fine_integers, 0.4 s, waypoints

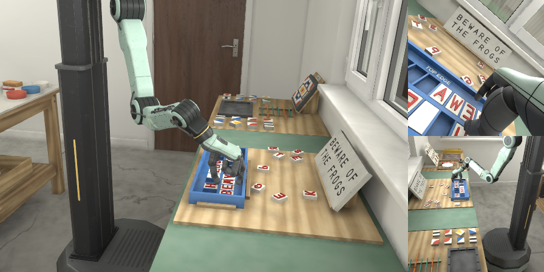R 528 -377 62, 8 0 -100, 100 3 8, 31, tips 19 22 148, 20 91 150, 8 54 77, -13 52 68. Base. Camera 599 -1521 614, -13 93 -33, 99 15 3
52831,-37696,6234,21458,22154,778,3063,1902,2231,14827,1980,9050,15020,839,5359,7678,-1348,5154,6788,0,0,0

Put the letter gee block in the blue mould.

56193,-38057,8767,17826,24874,275,4045,1904,1566,14825,1981,9713,15017,740,5300,8824,-1344,4897,7864,-2,0,-5
